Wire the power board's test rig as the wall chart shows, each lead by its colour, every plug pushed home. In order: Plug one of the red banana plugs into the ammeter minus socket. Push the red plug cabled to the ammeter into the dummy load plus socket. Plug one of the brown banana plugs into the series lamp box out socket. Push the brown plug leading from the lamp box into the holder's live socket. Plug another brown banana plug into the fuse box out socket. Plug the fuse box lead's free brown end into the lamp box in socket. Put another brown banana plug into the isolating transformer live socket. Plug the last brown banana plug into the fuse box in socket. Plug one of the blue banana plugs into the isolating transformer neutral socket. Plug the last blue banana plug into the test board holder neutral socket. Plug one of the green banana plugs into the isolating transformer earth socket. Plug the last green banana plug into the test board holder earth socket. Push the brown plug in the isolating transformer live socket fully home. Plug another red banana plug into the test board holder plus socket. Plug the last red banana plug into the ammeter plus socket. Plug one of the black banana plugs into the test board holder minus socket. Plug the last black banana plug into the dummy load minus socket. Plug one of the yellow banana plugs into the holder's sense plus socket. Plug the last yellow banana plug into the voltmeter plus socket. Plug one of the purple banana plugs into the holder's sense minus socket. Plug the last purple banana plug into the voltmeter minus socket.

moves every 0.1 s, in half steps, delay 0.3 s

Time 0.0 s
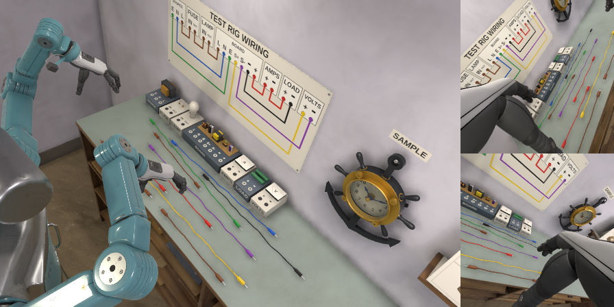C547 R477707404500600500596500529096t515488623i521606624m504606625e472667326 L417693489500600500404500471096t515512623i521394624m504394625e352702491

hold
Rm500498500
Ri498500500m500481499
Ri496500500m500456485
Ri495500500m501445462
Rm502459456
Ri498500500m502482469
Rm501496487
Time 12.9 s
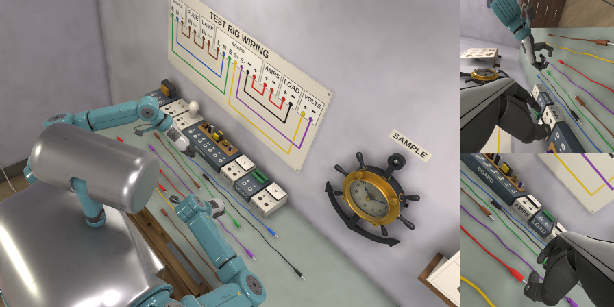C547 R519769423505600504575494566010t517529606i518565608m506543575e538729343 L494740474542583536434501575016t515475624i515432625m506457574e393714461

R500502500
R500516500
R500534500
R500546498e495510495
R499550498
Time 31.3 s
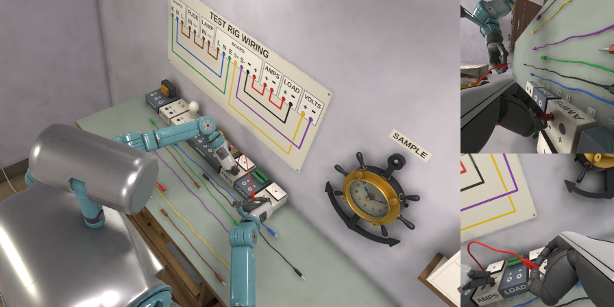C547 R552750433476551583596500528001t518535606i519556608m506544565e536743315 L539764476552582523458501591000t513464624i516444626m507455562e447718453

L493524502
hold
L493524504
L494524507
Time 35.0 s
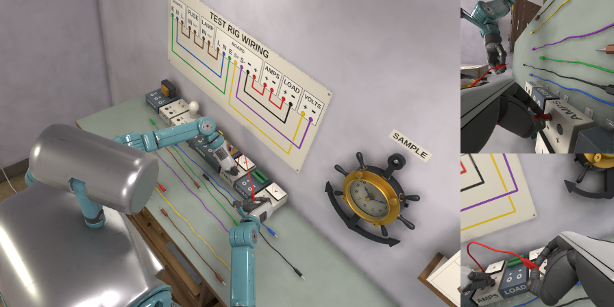C547 R552749433476551583596500528001t518535606i519556608m506544565e536743315 L539765476552582523459501591000t511463623i516443626m507455562e447719452

L494520507
L494524509
L491526510
L491524512
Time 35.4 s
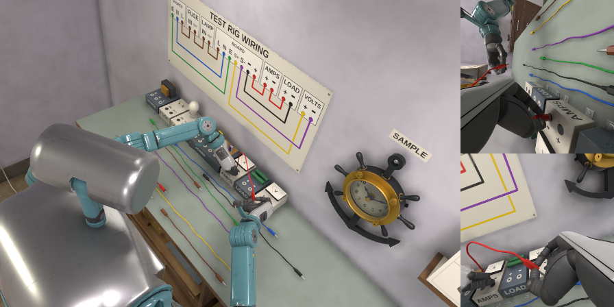C547 R552749433476551583596500528001t518535606i519556608m506544565e536743316 L539764476552583523459501591000t511463623i516443626m507455562e447719453

L495524511
L500524508
L501524506
L499526504
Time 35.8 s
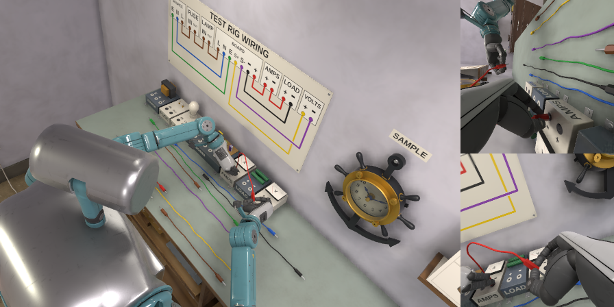C547 R552749433476550583596500528001t518535606i519556608m506544565e536743315 L539765476552582523459501591000t511462623i516442626m507455562e447719452

L498526501
L494526499
L492526500
L489526503
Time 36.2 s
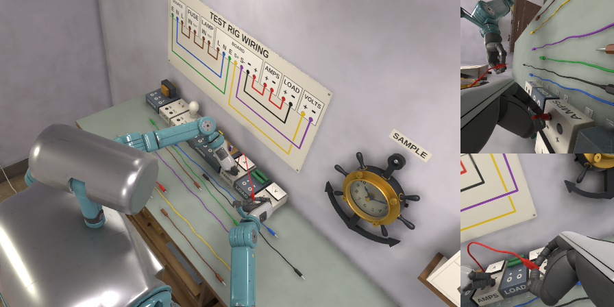C547 R552749433476551583596500528001t518535606i519556608m506544565e536743316 L539765476552582523459501591000t511462623i516443626m507455562e447719452

L488526505
L489526510
L491526512
L495524511
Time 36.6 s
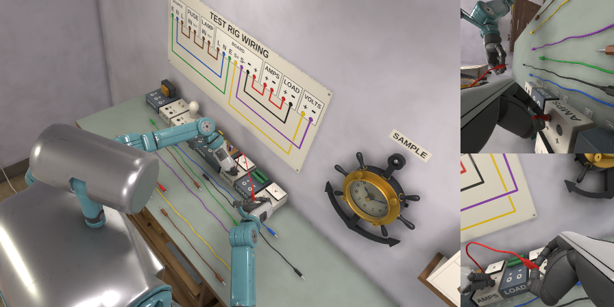C547 R552749433476551583596500528001t518535606i519556608m506544565e536743316 L539765476553582523458501591000t510462623i516443626m507455562e446720453

L496522509
L497522505
hold
L495520505
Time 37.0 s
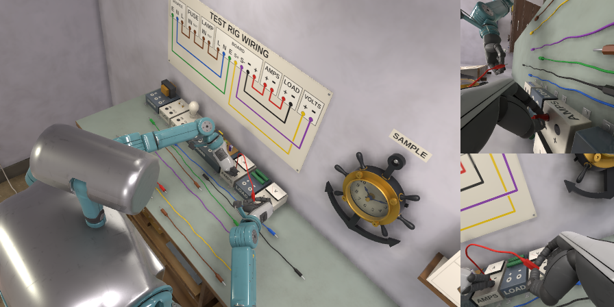C547 R552749433476551583596500528001t518535606i519556608m506544565e536743315 L538766476552582522459501591000t510462623i516442626m507455562e447719452

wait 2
L497514505
L498506501
L500500500
L502494499
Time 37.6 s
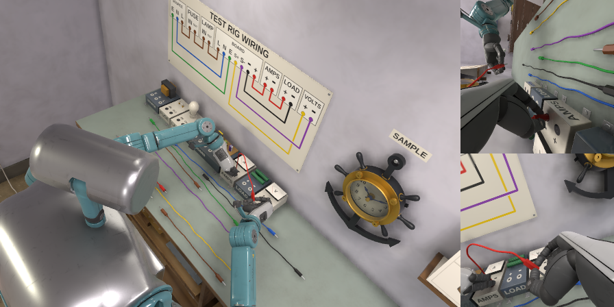C547 R552749433476551583596500528001t518535606i519556608m506544565e536743316 L539766476552582523459501591000t510462623i516443626m507455562e447719452

Rt500503499i501495497
hold
L500496500
hold
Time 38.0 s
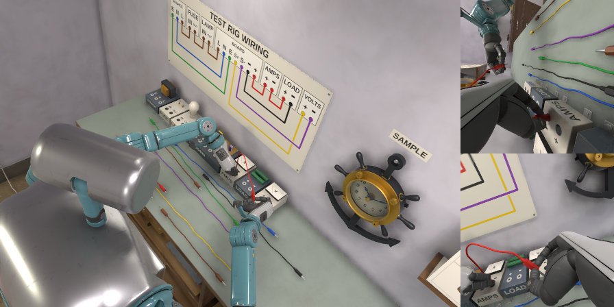C547 R552750433476551583596500528001t518535606i519556608m506544565e536743316 L539765476551583523458500591000t512463623i516443626m507455562e447719452

hold
L500498500t503483495i503518493
Lt501494498i501506498
L500500500t500501500i500499500
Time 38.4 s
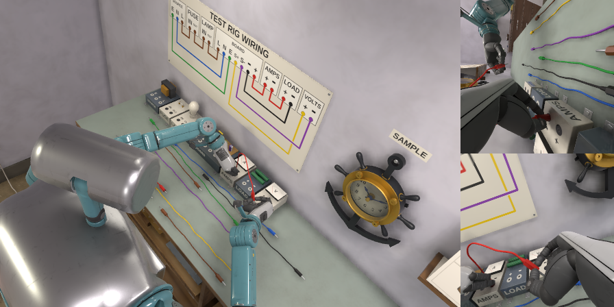C547 R552750433476551583596500528001t518534606i519556608m506544565e536743316 L539765476551583523458500591000t512463623i516443626m507455562e447719452

R500500502 Li500499500
R496494507504496501500 Lt500501500i500498500
R490484516509490504500 L498500500t500502500i500498500
R483472529519484507500 L494494499t500505500i499493500m500500502
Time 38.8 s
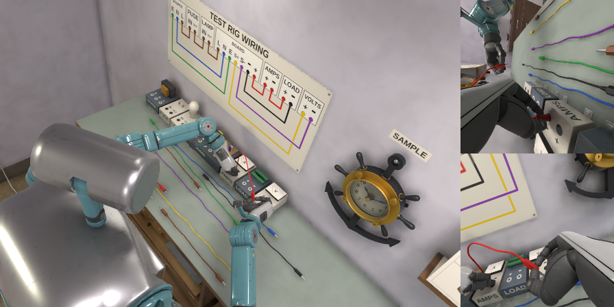C547 R552750433476551583596500528001t518534606i519556608m506544565e536743315 L539765476551583523458500591002t512465624i516442626m507455562e447719452

R479464536522480510500e515486514 L489484495t502508500i499492499
R479466534520482509500e517484514 L480470491t502506500i499494499m500500505
R484474525517486506500 L475458484496500499500t503503501i500498500m499501508
R490484514509492504500 L478448474491500496500e461500517
